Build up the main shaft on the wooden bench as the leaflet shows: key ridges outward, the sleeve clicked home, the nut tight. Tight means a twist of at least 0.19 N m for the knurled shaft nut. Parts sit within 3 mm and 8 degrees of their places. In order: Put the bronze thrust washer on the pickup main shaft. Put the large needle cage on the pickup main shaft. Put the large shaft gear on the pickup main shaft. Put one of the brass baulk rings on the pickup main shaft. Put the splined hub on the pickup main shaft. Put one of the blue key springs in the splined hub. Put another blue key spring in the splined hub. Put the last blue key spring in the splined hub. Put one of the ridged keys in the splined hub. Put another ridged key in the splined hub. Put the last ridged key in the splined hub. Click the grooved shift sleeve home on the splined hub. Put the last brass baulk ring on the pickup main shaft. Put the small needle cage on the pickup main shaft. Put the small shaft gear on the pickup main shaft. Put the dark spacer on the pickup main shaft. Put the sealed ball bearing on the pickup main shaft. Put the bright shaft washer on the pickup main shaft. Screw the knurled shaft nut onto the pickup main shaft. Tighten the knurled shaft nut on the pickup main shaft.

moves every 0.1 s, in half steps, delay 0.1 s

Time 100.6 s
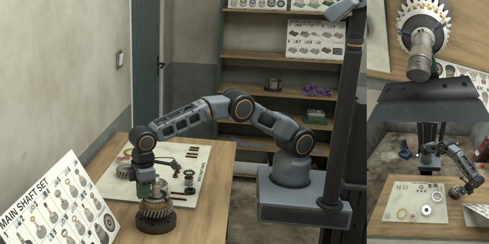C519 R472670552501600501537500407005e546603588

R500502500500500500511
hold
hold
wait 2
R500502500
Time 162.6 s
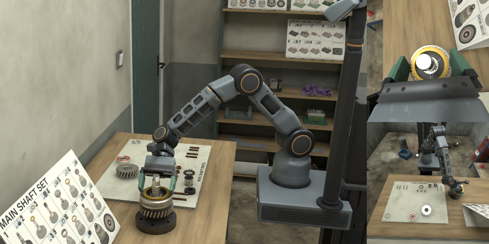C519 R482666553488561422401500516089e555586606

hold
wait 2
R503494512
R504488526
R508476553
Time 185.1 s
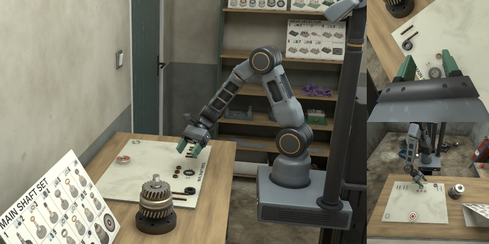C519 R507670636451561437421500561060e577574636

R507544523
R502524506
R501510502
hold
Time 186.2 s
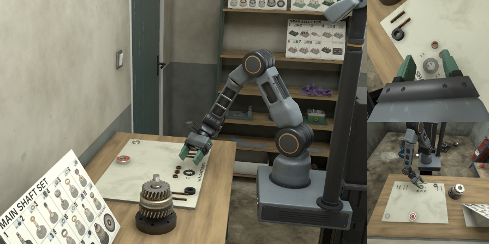C519 R509680641450562439422500563060e572579643

R499552496
R501544497
R502528499
R500514500
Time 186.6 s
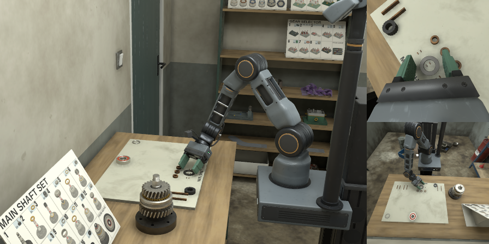C519 R509689640450561439422500563060e566584647

R500508500
hold
hold
hold
hold
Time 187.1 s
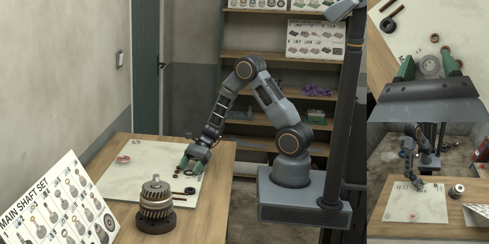C519 R509690640450561439422500563060e565585648

hold
R500500500500500500460
R500500500500500500460
R500500500500500500460
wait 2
R500500500500500500460
R500500500500500500490
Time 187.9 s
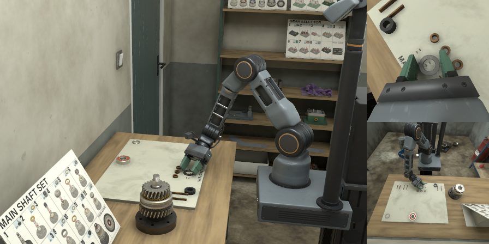C519 R509690640450561439422500563048e565585648

R500500500500500500490
R500492500500500500490
R500480500
R498458494500498500500
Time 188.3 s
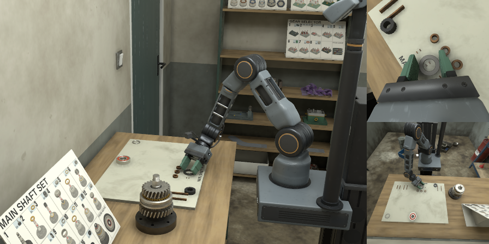C519 R509689640450562439422500563047e565584648

R495432487
R490410470500494500500
R485402446500490500500
R477406427500486500500
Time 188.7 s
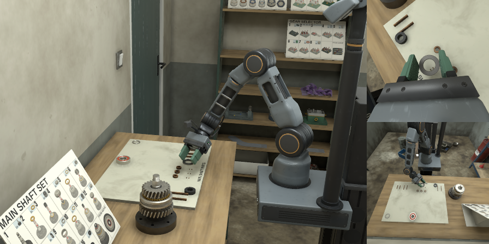C519 R508674636452562438421500561047e572577641

R474414414500484500500
R473422405498480501500
R470430400498478501500
R469438396498476501500
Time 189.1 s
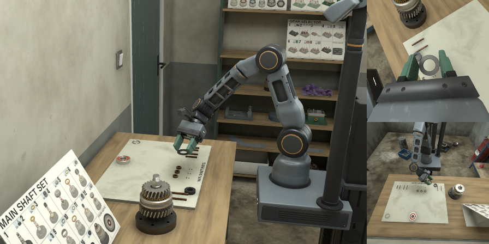C519 R502657618461562432414500550047e580571629

R469444392498474501500
R468452390498474501500
R468458388498476501500
R467462386500478500500
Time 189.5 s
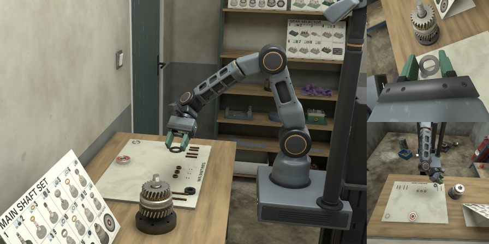C519 R496646595473562426406500534047e580570622

R466468384500478500500
R464476383498480501500
R461484382498484501500
R464498389498490501500
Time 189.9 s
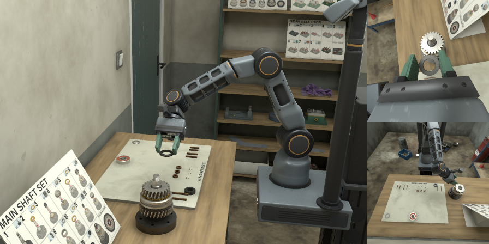C519 R488640571485562423402500520047e573573616

R469516402498494501500
R478530429
R488532464
R496524489
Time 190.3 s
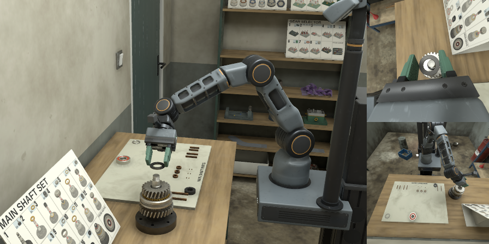C519 R483643553488562422401500515047e565578609

R498514501
hold
hold
hold
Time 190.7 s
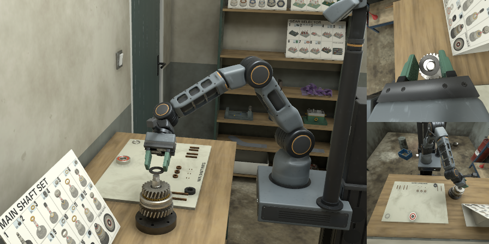C519 R482645553488561422401500516047e563579608

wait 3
R498512501
R498524501
R498532501
R499532503
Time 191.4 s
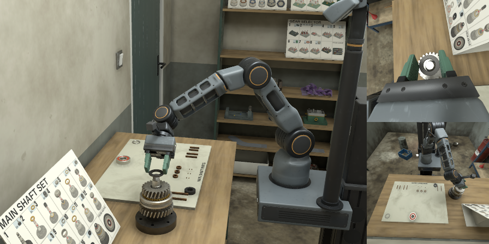C519 R482649553488561422401500516047e562580608

R501530502
R500526500
R500524500
R500524500
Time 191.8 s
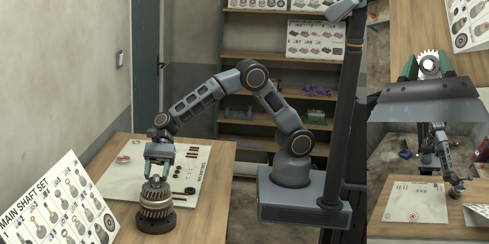C519 R482655553488561422401500516047e560582607

R500520500
R500514500
R500508500
hold
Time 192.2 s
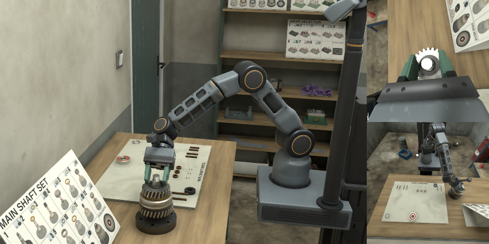C519 R482658553488561422401500516047e558583607

hold
R501500502
hold
hold
hold
R500500500500500500513
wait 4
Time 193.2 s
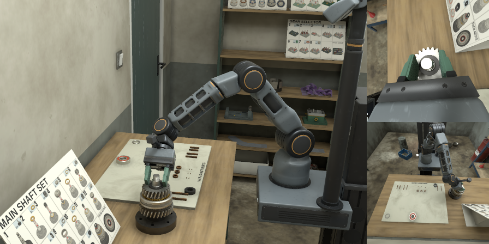C519 R482659553488561422401500516049e558584607

hold
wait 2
R502494514
R505484533
R504474563
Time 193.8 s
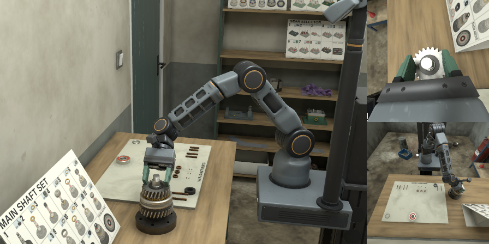C519 R482659554488561422401500516060e558583607

R499468589500500500518
R483474613
R470486624
R458498627502502499500
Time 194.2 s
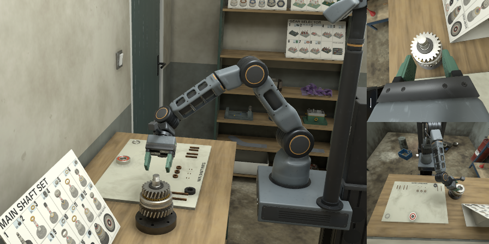C519 R482653571487561422401500516060e561580614

R452504627502506499500
R447508625500514500500
R442514625500524500500
R440518623500532500500
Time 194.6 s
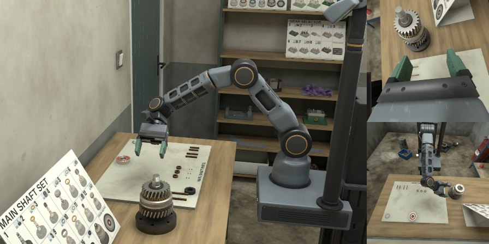C519 R472653597484562423402500521078e555585625

R439520622500538500500
R437522622500542500500
R435526621500544500500
R435532621500544500500
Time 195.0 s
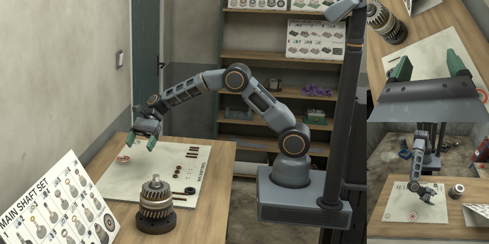C519 R460657623465562429410500544078e551592635

R434536619500542500500
R435542617501536502500
R438548613501530502500
R447558599500522500500
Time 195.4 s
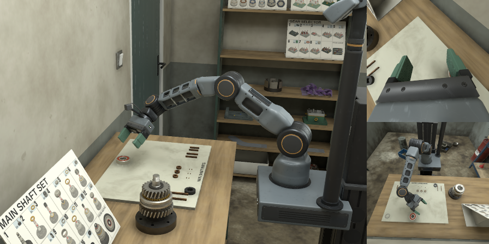C519 R447664648447562442426501567078e545603645

R456562578500514500500
R472554548
R487538520
R495520504
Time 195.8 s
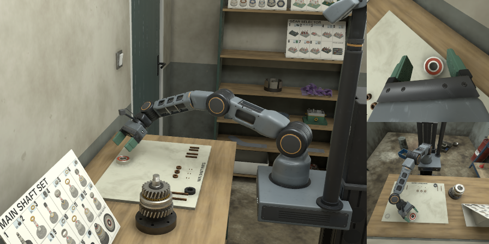C519 R438676665442562447434501575078e540623652

hold
R497504499
hold
hold
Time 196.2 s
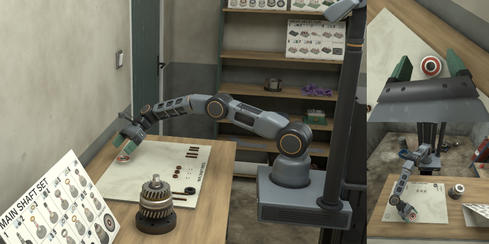C519 R438678665441562448434501575078e539625653

hold
hold
R500510500
R500522500
R500540500
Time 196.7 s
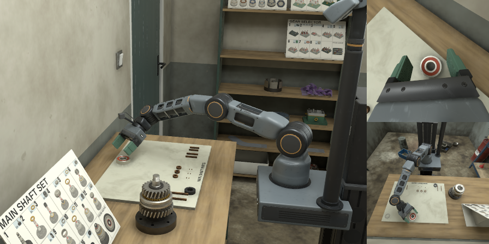C519 R438680665441562448434501575078e539626653

R500548500
R502544499
R500526500
R500512500
